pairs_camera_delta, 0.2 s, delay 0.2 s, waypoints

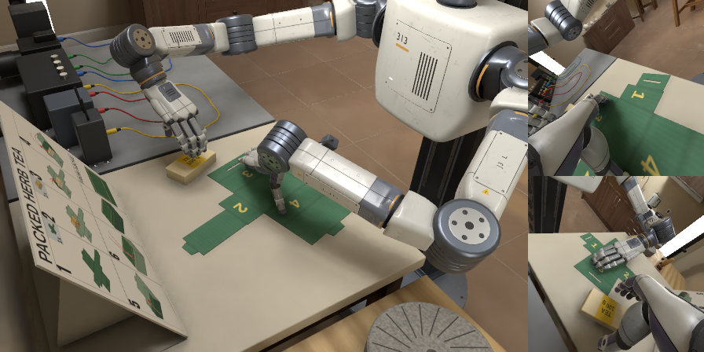R -176 -80 1032, -1 78 63, 80 38 -46, 84, tips 15 -3 124, 21 96 125, 4 96 125, -12 96 122, -28 97 106. L 13 30 1020, -2 77 64, 30 62 -73, 96, tips 15 37 106, 21 -130 107, 4 -130 108, -13 -131 105, -31 -124 85. Base. Camera 1462, 1 -78 -63

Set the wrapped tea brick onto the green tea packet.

R: position x=+9 y=+23 z=+9 rotation rx=+0.0 ry=+0.0 rz=-0.1 grip=-1 thumb thumb_x=+0 thumb_y=+0 thumb_z=+0 index index_x=+0 index_y=+0 index_z=-1 middle middle_x=+0 middle_y=+0 middle_z=+0 ring ring_x=+0 ring_y=+0 ring_z=+0 little little_x=+0 little_y=+0 little_z=+0 | L: position x=+0 y=+7 z=+4 rotation rx=-1.0 ry=+0.0 rz=-0.9 thumb thumb_x=-2 thumb_y=-4 thumb_z=+3 index index_x=+0 index_y=+0 index_z=+0 middle middle_x=-1 middle_y=+7 middle_z=+4 ring ring_x=+0 ring_y=+0 ring_z=+0 little little_x=+0 little_y=+0 little_z=-1
